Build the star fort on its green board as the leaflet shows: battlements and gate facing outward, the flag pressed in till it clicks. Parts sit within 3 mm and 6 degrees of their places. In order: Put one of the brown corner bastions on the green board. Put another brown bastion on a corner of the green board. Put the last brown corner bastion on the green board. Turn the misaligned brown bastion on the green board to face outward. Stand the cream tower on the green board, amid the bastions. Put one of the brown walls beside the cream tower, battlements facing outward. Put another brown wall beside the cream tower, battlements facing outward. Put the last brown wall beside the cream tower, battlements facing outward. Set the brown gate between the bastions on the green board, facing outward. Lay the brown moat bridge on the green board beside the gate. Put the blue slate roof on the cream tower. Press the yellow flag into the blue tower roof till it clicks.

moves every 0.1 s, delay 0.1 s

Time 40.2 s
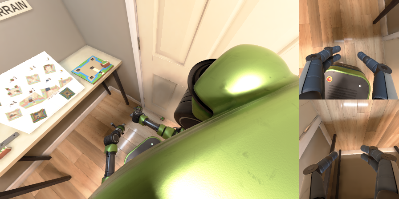C560 R461730346458587524450500413057t500462646i512536646m488536646e546655273 L431726304468590528567500574041t500530646i512471647m488472647e452654192

R501521500e500522500 L501521499e500522500
R501526500e500525500 L500526500e500525500
R501530500e499527500 L500530500e500527501
R500532500e498527501 L500533500e500527502
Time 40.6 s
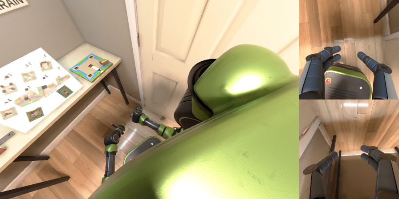C560 R461730345458587524450500413057t500462646i512536646m488536646e546656273 L431726304468590528567500574041t500530646i512471647m488472647e452655192

R500530500e499527501 L500531500e500527501
R500528499e500527500 L500528499e500527500
R500528499e500527500 L500527500e500527500
R500526499e500527500 L500526499e500527499
